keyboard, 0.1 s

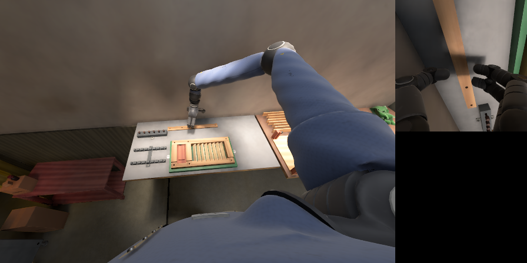R -44 786 726, -10 99 -5, -19 -6 -98, 45, tips 0 -34 159, 15 33 160, -15 33 160. Base. Head -15 50. Camera 837, 0 78 63, 100 0 0

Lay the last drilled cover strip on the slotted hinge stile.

> d1 f3 s2 i1 q5 l1
